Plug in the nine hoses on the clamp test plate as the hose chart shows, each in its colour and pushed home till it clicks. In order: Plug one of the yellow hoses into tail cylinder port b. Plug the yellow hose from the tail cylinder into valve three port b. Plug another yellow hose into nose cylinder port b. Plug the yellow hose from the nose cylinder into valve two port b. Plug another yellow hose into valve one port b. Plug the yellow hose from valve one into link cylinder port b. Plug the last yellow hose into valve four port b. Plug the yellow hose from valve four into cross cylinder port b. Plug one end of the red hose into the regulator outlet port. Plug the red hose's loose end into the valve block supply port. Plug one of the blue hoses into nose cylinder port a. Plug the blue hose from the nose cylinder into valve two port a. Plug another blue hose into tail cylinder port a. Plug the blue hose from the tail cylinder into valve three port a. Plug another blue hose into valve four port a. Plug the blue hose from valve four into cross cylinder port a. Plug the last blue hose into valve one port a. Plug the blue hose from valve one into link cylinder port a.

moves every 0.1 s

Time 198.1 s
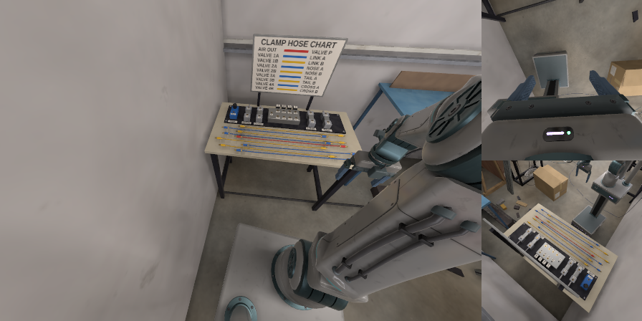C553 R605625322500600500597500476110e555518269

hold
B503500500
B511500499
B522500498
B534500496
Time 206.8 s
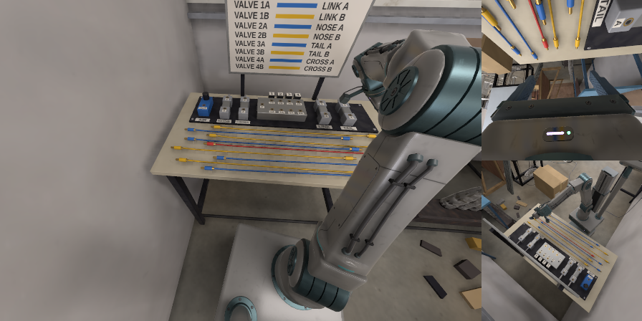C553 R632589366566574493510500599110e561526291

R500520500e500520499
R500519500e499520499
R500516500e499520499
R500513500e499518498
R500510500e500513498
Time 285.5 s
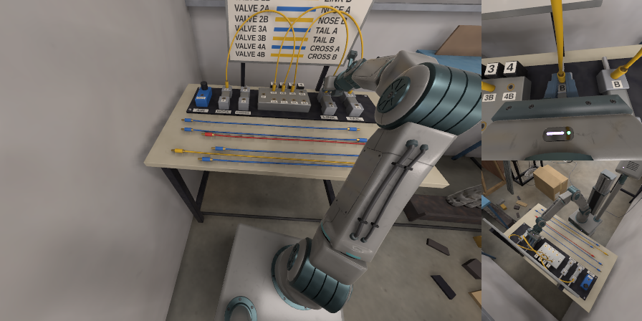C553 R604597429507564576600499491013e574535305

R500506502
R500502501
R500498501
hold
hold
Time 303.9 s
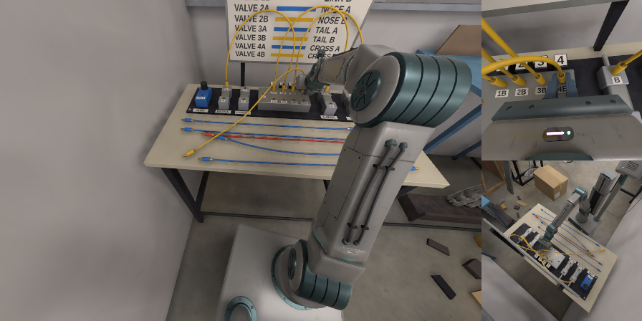C553 R575596429507565576600500491013e559530303

R500502501
R500498501
hold
R500497500
hold
hold
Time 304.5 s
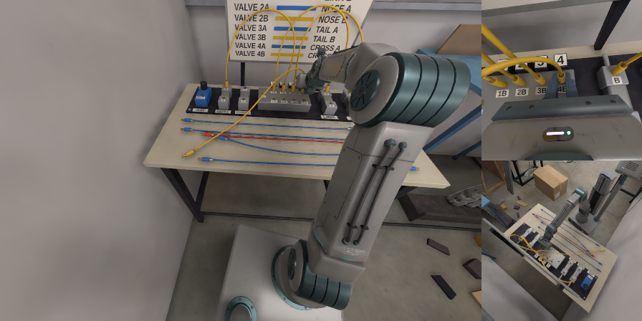C553 R575596429507567574600500491013e559530303

R500498500500500500515
hold
hold
R500502500
R499497496
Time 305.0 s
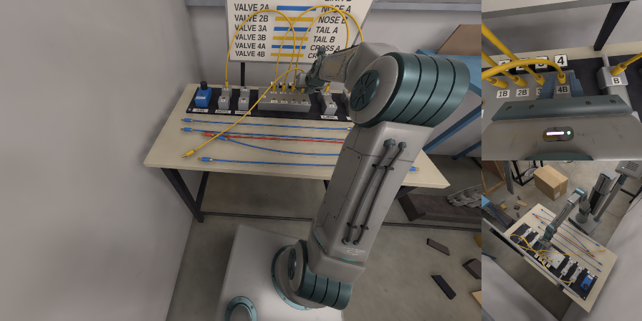C553 R575596429507567574600500491028e559530303

R498489488
R497480481499500501500
R496475477496501502500
R493469475493502503500
R490463473489504504500
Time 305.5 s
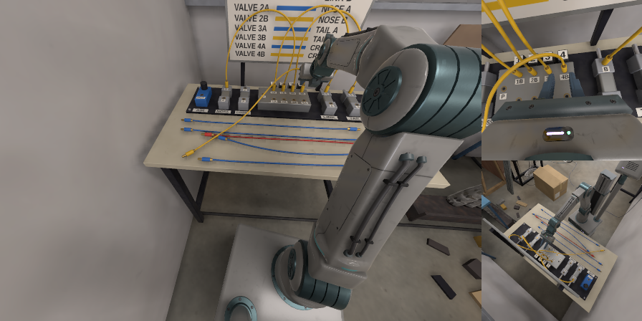C553 R572583418506572569599503488028e556525293

R487460471486505505500
R483460470485505506500
R477466469484505507500
R470474469484505507500
R463486470484505507500
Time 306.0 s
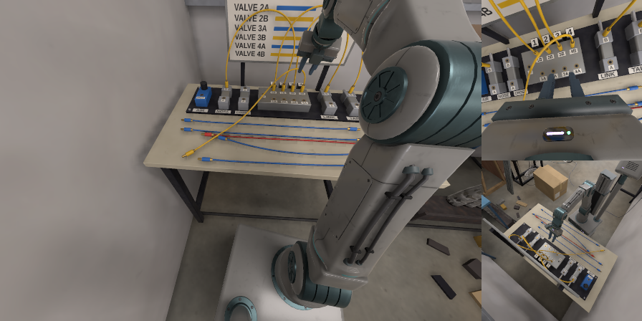C553 R560565402502589546597510477028e551522288

R457496471484505506500
R453503474484505506500
R451507475485505506500
R451509475486504506497
R451509475486504506497
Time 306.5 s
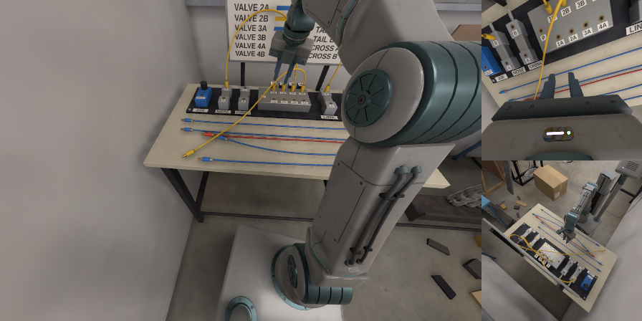C553 R535567388495598521593513465025e546522288

R451509476485505507500
R452509476485505507500
R452509475486504506500
R452508475486504506500
R452508476486505506500
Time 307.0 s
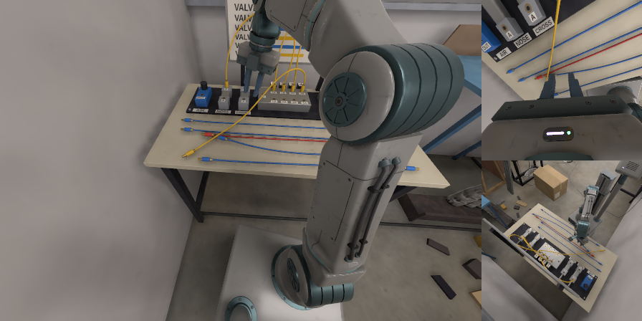C553 R509572375484599496588513454025e541524292

R453508476486505506500
R452508475486504506500
R453509475486504507500
R454513476485505507500
R456518476485505506500
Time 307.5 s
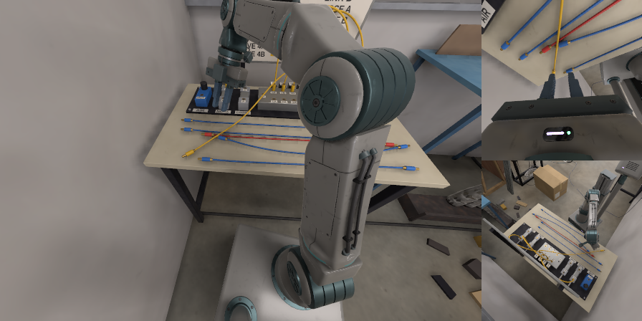C553 R483578361471592473582508443025e536527297

R460526478485505507500
R465532479485505507500
R471537482486505507500
R476539485487505506500
R484533488490504505500
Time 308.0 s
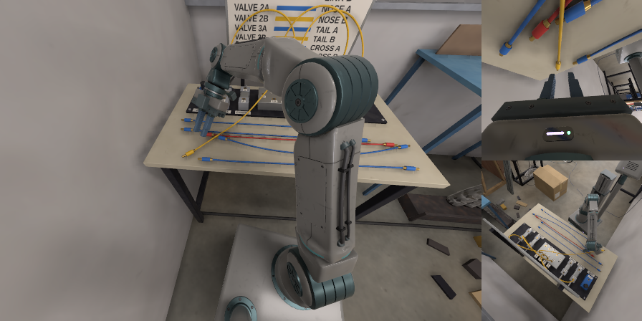C553 R466597351458578454576501435025e532531303

R490522493493502503500
R495512496496501502500
R498506498
R500503499
hold
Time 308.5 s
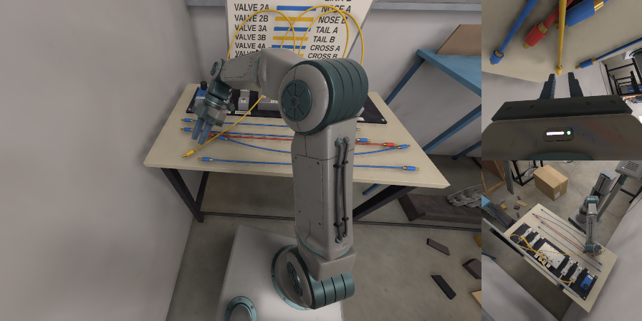C553 R464602350456575450575500433025e532532306

hold
R500500500
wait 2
R495501496500504500500
R489503492499507500500
R484505488500510500500
R483508488500511500500
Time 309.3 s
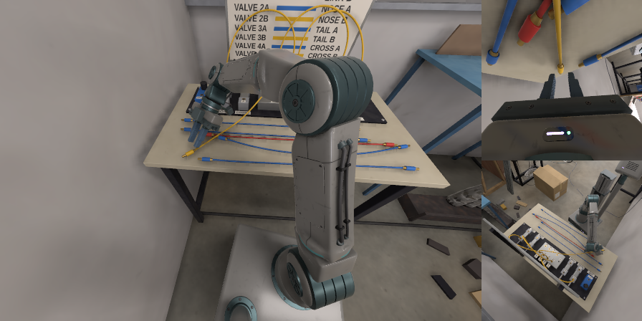C553 R460603347451575454568500427025e532531303

R487511489500508500500
R493515494500504500495
R498516498
R500515500
R500510500
